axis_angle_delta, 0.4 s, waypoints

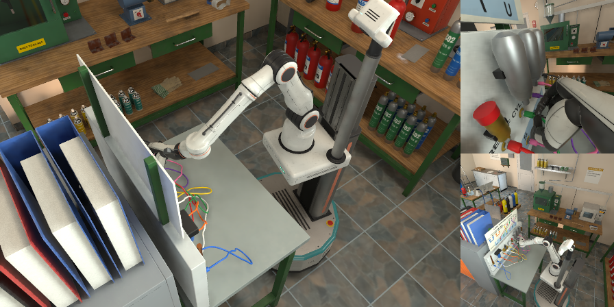R 782 -13 190, 66 15 -74, 22 -98 0, 0, tips 22 56 155, 27 74 156, 9 64 89, -14 61 80, -31 59 72. Base. Camera 831 953 1409, -26 -58 -77, -92 39 1

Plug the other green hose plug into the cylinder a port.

position: 1.0 0.4 0.1; rotation: -0.19 0.32 0.93 0.3; thumb: 0.5 2.1 -1.2; index: 0.4 -2.0 -1.3; middle: 0.0 0.0 0.1; ring: 0.0 0.0 0.0; little: 0.1 0.0 0.0
